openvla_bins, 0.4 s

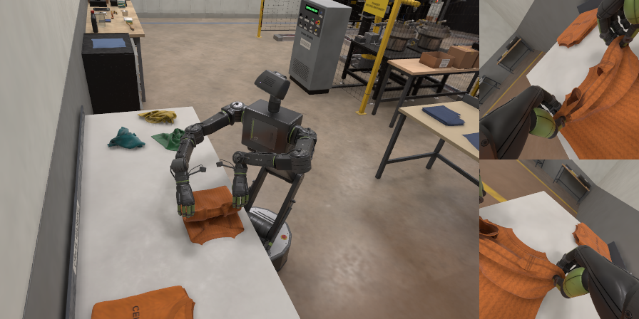R -230 244 1486, -6 84 54, 34 52 -78, 1, tips 17 44 121, 21 60 125, 4 59 124, -12 56 122, -28 58 109. L -20 214 1560, -8 84 54, -3 -54 84, 3, tips 16 -42 122, 21 -60 125, 4 -60 125, -13 -55 121, -28 -57 109. Base. Camera 2001, 8 -81 -58

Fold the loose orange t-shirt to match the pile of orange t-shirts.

130 155 134 128 128 128 0 128 128 128 128 128 128 128 128 128 128 128 128 128 128 128 130 155 135 128 128 128 0 128 128 128 128 128 128 128 128 128 128 128 128 128 128 128 128 128 128
